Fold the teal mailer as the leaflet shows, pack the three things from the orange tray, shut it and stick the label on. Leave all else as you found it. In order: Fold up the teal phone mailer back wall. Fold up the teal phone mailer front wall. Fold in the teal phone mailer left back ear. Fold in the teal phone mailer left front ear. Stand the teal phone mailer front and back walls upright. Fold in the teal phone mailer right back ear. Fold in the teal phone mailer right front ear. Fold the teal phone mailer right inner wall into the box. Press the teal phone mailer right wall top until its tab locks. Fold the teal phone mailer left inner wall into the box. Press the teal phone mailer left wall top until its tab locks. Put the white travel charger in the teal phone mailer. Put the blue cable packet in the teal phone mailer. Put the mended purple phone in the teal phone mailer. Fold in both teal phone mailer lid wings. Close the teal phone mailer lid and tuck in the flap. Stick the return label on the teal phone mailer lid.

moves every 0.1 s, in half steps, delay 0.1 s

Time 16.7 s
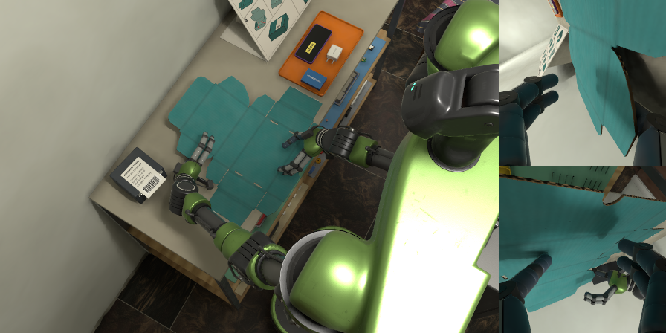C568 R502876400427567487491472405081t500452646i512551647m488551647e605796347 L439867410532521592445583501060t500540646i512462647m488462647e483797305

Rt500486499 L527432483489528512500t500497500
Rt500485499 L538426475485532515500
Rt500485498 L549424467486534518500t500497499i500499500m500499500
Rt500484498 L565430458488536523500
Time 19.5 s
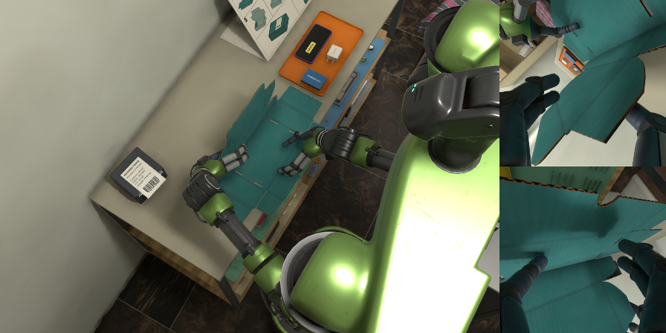C568 R502876400427567488491472404087t500447645i512551647m488551647e605796348 L460847396554545571425564517060t500540646i512463647m488463647e498804291

R498498499t500490499 L428530541502472467500t500498500
R496490500491502495500t500503500i500497500m500497500 L435524504501480480500
R493484501491504495500t500513501i500493500m500493500 L435516461501488489500
R489484503490506493500t500525500i500485500m500485500 L433508426502494496500
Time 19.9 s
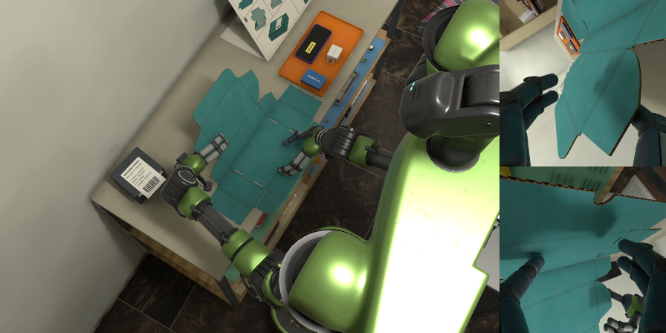C568 R501875400428568486490470405088t500444645i512550647m488550647e605796348 L448851401551534579436576508061t500540646i512462647m488462647e491802297

R487488507490508488500t500526498i500483499m500483499 L438506404501496498500i500499500m500499500
R487496511490508485500t500526495i500480497m500480497 L470508382501494494500
R485502515491508484500t500493497i500503497m500503497 L508510366502490488500t500501500i500498500m500498500
R486506518491508484500t500489500i500507500m500507500 L556518369500486482500
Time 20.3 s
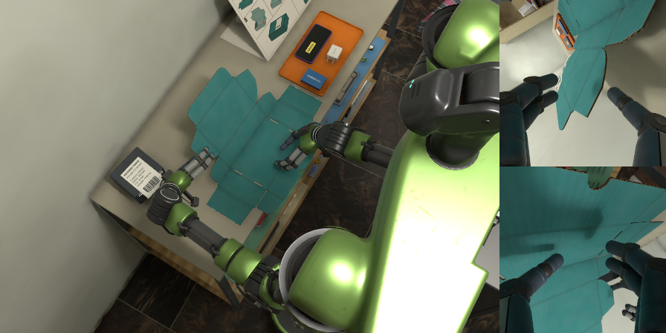C568 R499874402431571486485466407039t500474643i512530645m488530645e603798351 L439852387550532580438578507061t500540646i512462647m488462647e493803290

R486506518491508484500t500486497i500509496m500509496 L595526381501486480500t500502500i500498500m500498500
R488506518490508481500t500498500i500502500m500502500 L622532395502486479500i500498500m500498500
R488504518490508481500t500510498i500493499m500493499 L633534403502486479500t500503500i500497500m500497500
R486504518490510481500t500502493i500498493m500498493 L636536407501486478500i500498500m500498500
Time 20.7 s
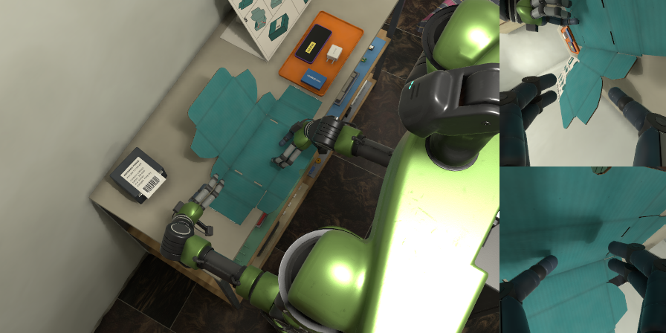C568 R497875404437576485477463410060t500461642i512538643m488538643e597800354 L453856368546527584446584503064t500541646i512460647m488460647e512806277

R486504518491510484500t500500493i500499493m500499493 L638536410500486479500t500503500i500498500m500498500
R483504518491510484500t500497493i500502493m500502493 L640540420500488479500i500498500m500498500
R486506518491508482500t500501493i500499493m500499493 L643546435500486479500t500502500i500498500m500498500
R485506519490508481500t500504495i500497494m500497494 L646554464500486479500i500498500m500498500
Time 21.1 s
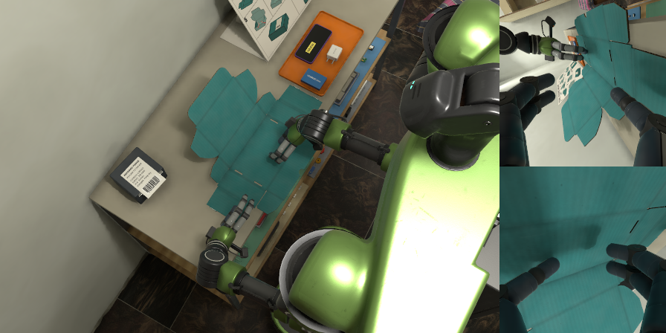C568 R495876407444581483469461413054t500464634i512535636m488535636e591803358 L474862355542522588456590499069t500544646i512458647m488458647e532803267

R486506518490508481500t500504496i500496495m500496495 L650562491499486481500t500502500i500497500m500497500
R486506518489508483500t500505498i500495498m500495498 L646566512499488481500i500498500m500498500
R486504518491508484500t500504499 L636564525498488483500t500502500i500497500m500497500
R484504517492508485500t500505500i500495500m500495500 L614554549497488485500
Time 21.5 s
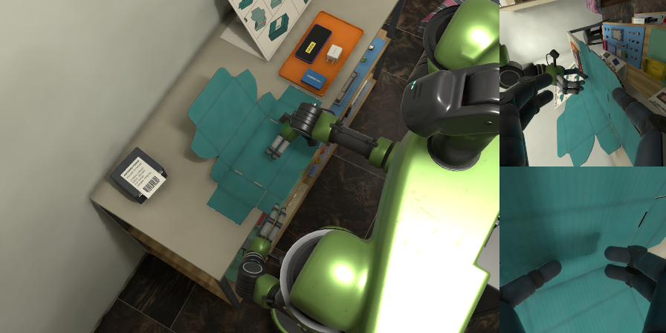C568 R493877410451585481462459417044t500469630i512530631m488530631e584804362 L497871353538519591465594495073t500546646i512455647m488455647e536799253

R485504515492508485500t500505500i500495500m500495500 L591542580497488485500i500499500m500499500
R484506517491508484500t500505500i500495500m500495500 L565526587498490487500
R486506518491508484500t500505500i500495500m500495500 L541512567
R487506520491508484500t500505500i500495500m500495500 L521504538500496496500
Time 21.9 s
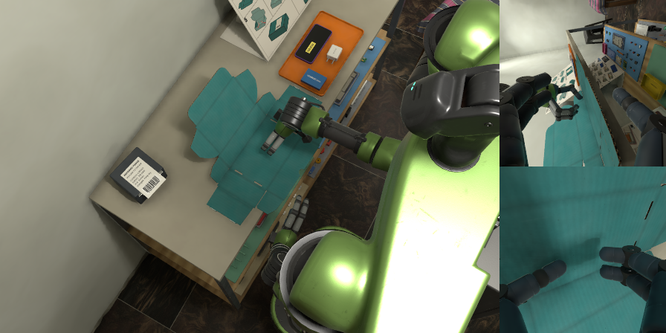C568 R491878412457588479455459421033t500475629i512525631m488525631e578805366 L510878364534517593473596492076t500547646i512454647m488454647e521801249

R488506518491508484500t500505500i500495500m500495500
R491510513493506487500t500501500i500499500m500499500 L504498505
R494518506496504491500t500506497i500495498m500495498
R499524502t500502500i500498500m500498500
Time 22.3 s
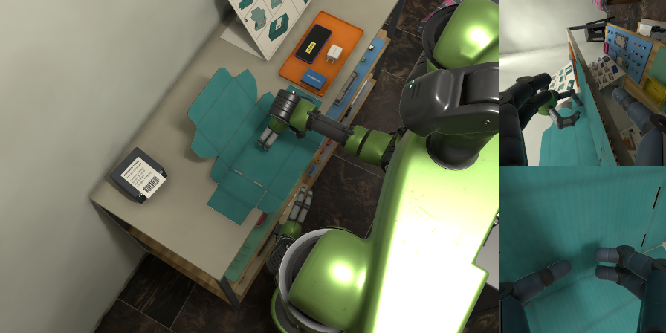C568 R489879415463590476448459425024t500479629i512520631m488520631e571806370 L512878367533517593475596491076t500547646i512454647m488454647e520801250

R499528502t500505498i500497499m500497499
R500524500t500499502i500500501m500500501
R503516499
R502512496t500495504i500500501m500500501
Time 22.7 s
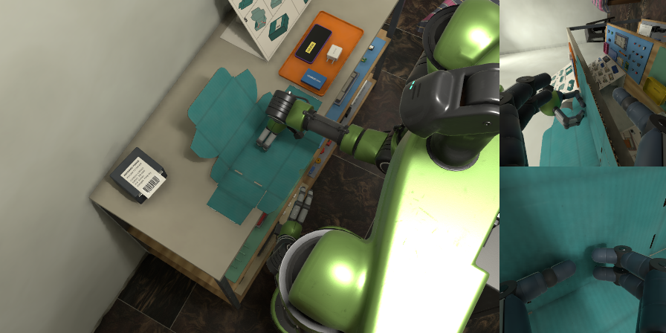C568 R488883416465591476447460425016t500485626i512518630m488518630e570806371 L512878367533517593475596492076t500547646i512454647m488454647e520801250

Rt500494504
Rt500492505
Rt500491506
Rt500490506
Rt500489507
R502510496t500488507
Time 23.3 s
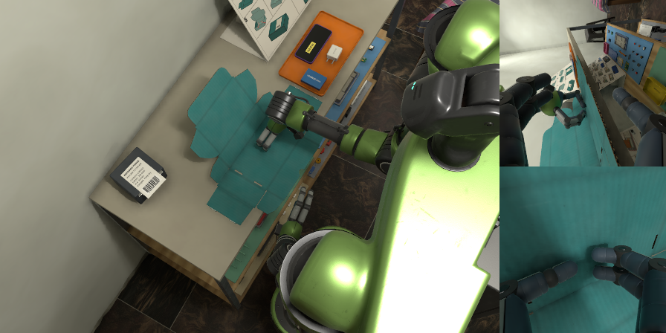C568 R488883416465591477447460425016t500485627i512518631m488518631e570806371 L512878367533517593474596492076t500547646i512454647m488454647e520801250

Rt500487508 L499500502
Rt500486508
Rt500486508
Rt500485508
Rt500484508
Rt500483508
hold
Rt500482508 L498500504
Rt500481509 L488500514
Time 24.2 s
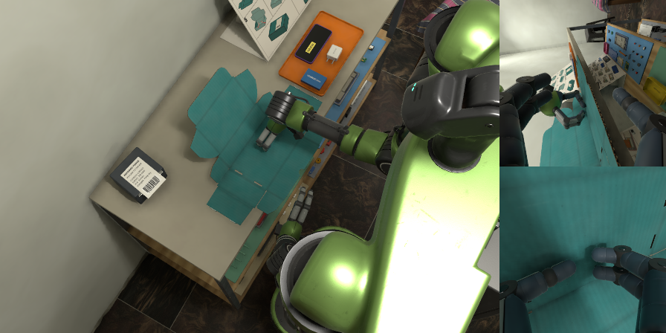C568 R488882416465591477447460425017t500484628i512518631m488518631e570806371 L512878367533517593474596492076t500547646i512454647m488454647e520801250

R503518499 L476500524
Rt500480509 L467498532
R503520499 L463498535
Rt500479509 L462498538
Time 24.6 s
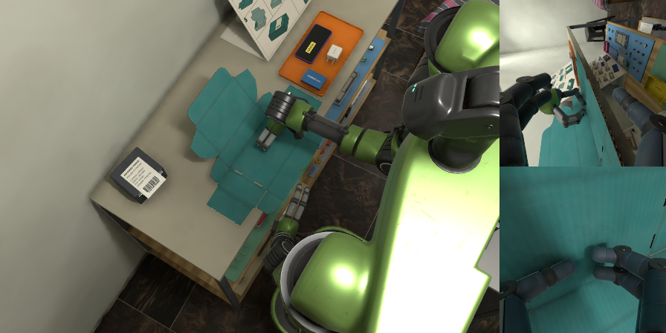C568 R488882416465591477447461425017t500484628i512518631m488518631e570806371 L508878371533517593474596492076t500547646i512454647m488454647e520802255

L465498536
Rt500478509 L475490525
L490478515
Rt500477509 L499468506495500502500
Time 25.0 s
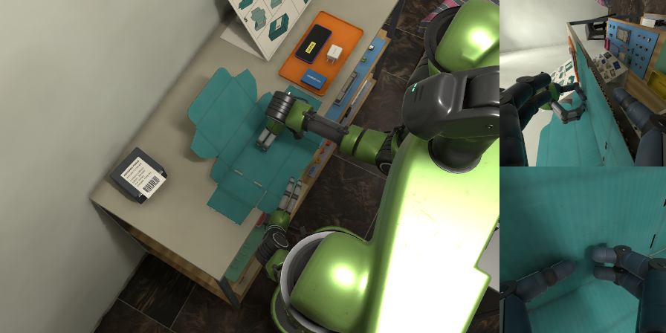C568 R488882416465591477447461425017t500484628i512518631m488518631e570806371 L504876375533517593475596492076t500547646i512454647m488454647e519803259

L502462505492498502500
Rt500476509 L501456507488498505500
R503522499 L495450513486496504500
L487446520486496506500
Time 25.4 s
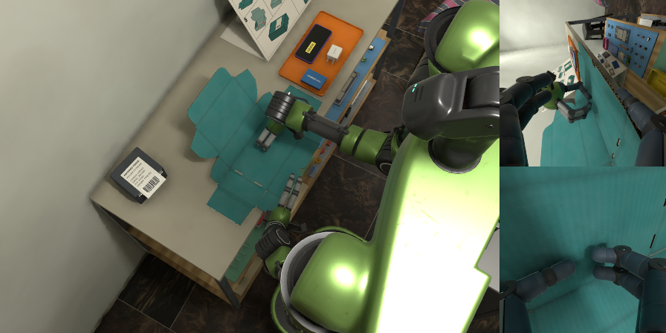C568 R488882415465591477447461425018t500483628i512518631m488518631e570806371 L504870375532522592473595487079t500550646i512454647m488454647e520803255

Rt500475509 L479444527483496507500t500497500
L468448535482496509500t500496500
L459456539482496509500t500494500
Rt500474509 L452468544481494510500
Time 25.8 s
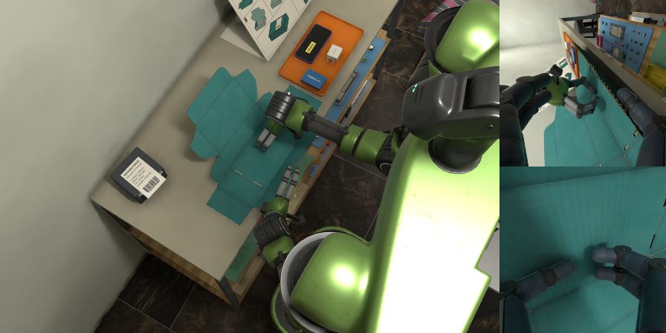C568 R488882416465591478447461425018t500483628i512518631m488518631e570806371 L500863379529531590470593477080t500552645i512454647m488454647e519803257

L450478548479494509500t500492500
L451490549479496509500
L456498545482496509500t500492500
Rt500475508 L463506539484496509500
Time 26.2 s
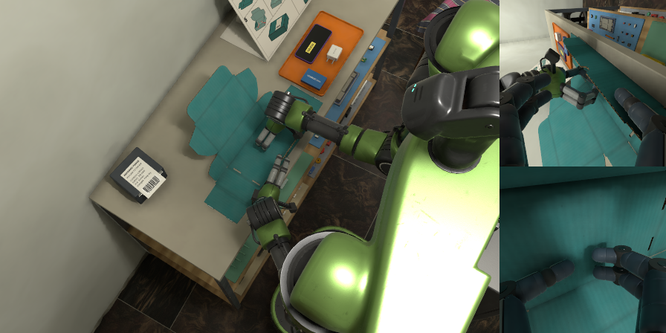C568 R488882416464591478447461425019t500482628i512518631m488518631e570806371 L493861385525542587467588466076t500547645i512454647m488454647e516805264

L469510533487496507500
L478512525490498506500
hold
L501500503502502501500t500501500
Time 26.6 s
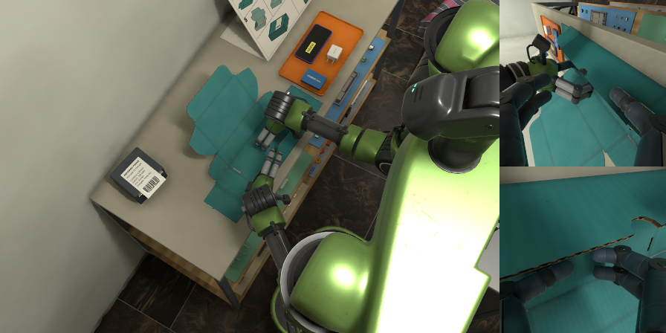C568 R488882416464591478447461425019t500482628i512518631m488518631e570806371 L489862389522548585466585460071t500542645i512454647m488454647e514805270

L515494490510504498500t500503500
L529490475516504495500t500504500
L540492467519504494500t500504500
L546500461520506492500t500505500
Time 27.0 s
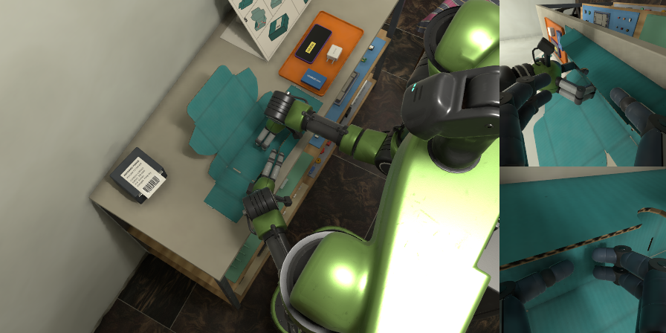C568 R488882416465591478447461425019t500482628i512518631m488518631e570806371 L493861386524543587467588466073t500544645i512454647m488454647e516805265

L547508462520506492500t500505500
L542516463520506492500t500504500
L537522468517504493500
L529526475514502494500t500501500
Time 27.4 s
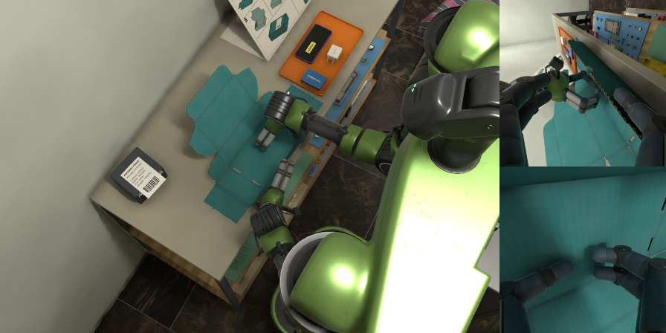C568 R488882416465591478447461425019t500482628i512518631m488518631e570806371 L500862380528532590469592477078t500549645i512454647m488454647e519803257

L520526475510504498500t500499500
L501528442503510506500t500494500i500504500m500504500
Rt500476509 L481526404497516519500t500496500i500503500m500503500
L448512380491522525500t500493500i500505500m500505500
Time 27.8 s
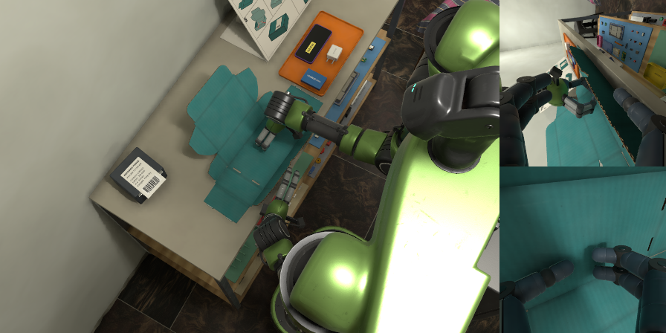C568 R488882416465591478447461425019t500482628i512518631m488518631e570806371 L501866372532530590467592481072t500545645i512456647m488456647e522801252

L420496385489524530500t500486499i500511499m500511499
Rt500477509 L394482414487526529500t500496500i500503500m500503500
L378476449487526529500t500492499i500507499m500507499
L362476495485526528500t500504500i500498500m500498500
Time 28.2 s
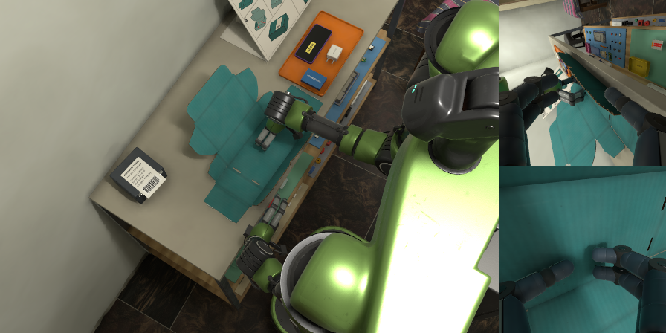C568 R488882416464591478447461425019t500482628i512518631m488518631e570806371 L487865356538540583450585482057t500537645i512462646m488462646e533800256

L355480534483526527500t500502500i500499500m500500501
L351486564481526526500t500503501i500499501m500499501
L353492581480526525500t500499500
L362508594481526524500t500495500i500504500m500504499
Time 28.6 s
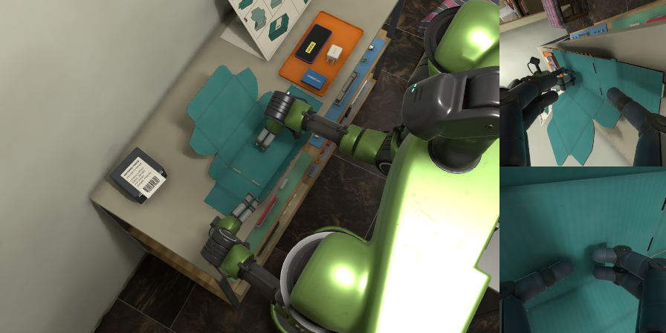C568 R488882416465591478447461425019t500482628i512518631m488518631e570806371 L465863362542553574436575483059t500539645i512462647m488462647e519805271

L378528605481528524500t500497500i500503500m500503500
L411552611479528523500t500493499i500506499m500506499
L446568610480526521500t500499500i500501500m500501500
L476556580485518515500t500501500
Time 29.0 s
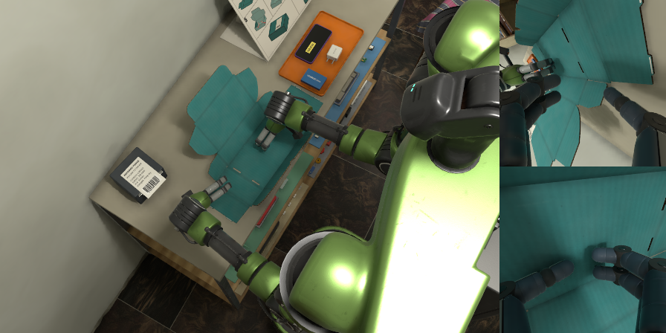C568 R488882416465591478447461425019t500482628i512518631m488518631e570806371 L449870378546565561426566486049t500533645i512467646m488467646e498804289

L494534546t500503501
hold
hold
hold
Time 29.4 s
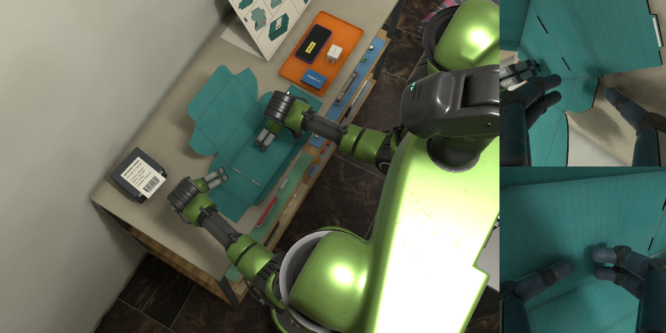C568 R488882416465591478447461425019t500482628i512518631m488518631e570806371 L448874383546568557423562487053t500536646i512466647m488466646e494803295

hold
hold
hold
L500502504
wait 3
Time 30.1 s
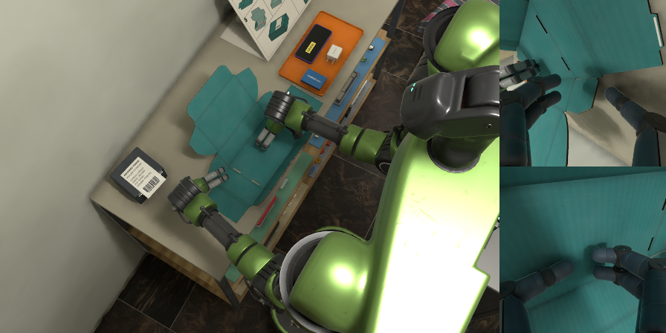C568 R488882416465591478447461425019t500482628i512518631m488518631e570806371 L448874384546568557423562487053t500536646i512466647m488466646e494803295

hold
L506502528499504502500
L513500552499508502500
L524494553
L534484534498506499500
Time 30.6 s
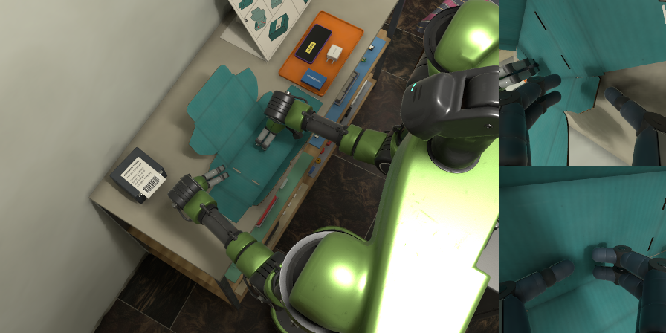C568 R488882416465591478447461425019t500482628i512518631m488518631e570806371 L449874388547569556422562489053t500536646i512466647m488466646e492802299

L542476506
L550468490
L555466491500500500500
L562466499t500499500
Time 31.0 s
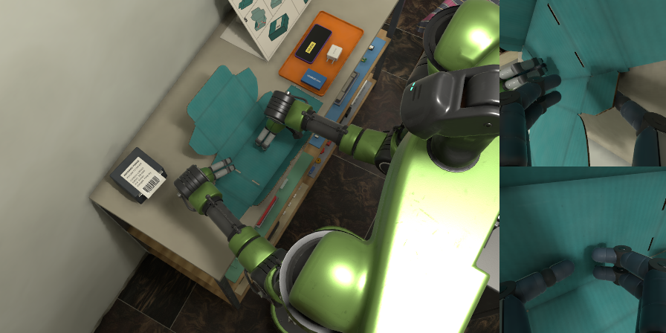C568 R488882416465591478447461425019t500482628i512518631m488518631e570806371 L455870389548569554422562490054t500537646i512466647m488466646e497803295

L562470515
L561478530
L553486542t500497499
L544496548
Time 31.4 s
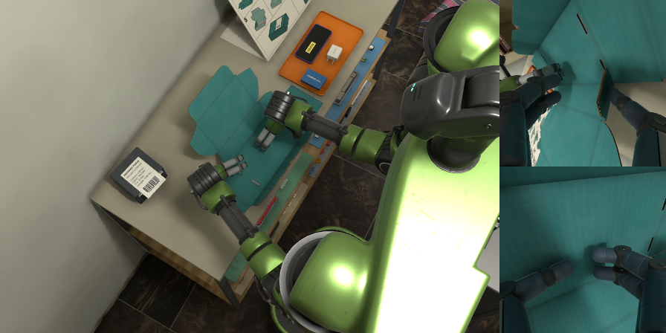C568 R488882416465591478447461425019t500482628i512518631m488518631e570806371 L464866391547569554422562489054t500537646i512466647m488466646e500804293

L531504553
L519510553t500498500
L509514552
L502518547
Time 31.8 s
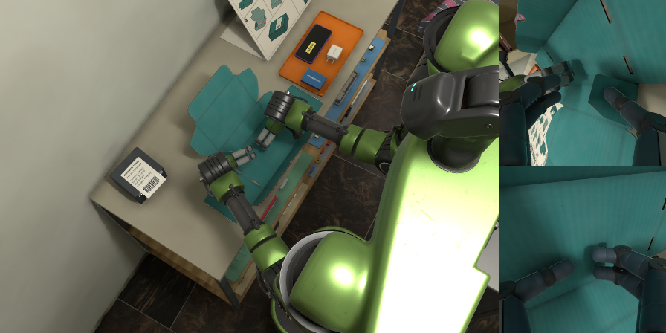C568 R488882416465591478447461425019t500482628i512518631m488518631e570806371 L469866399548569554422562490052t500535645i512466647m488466646e499803298

L499514536
L500510513
Rt500476509 L503504472t500501500
L509500432
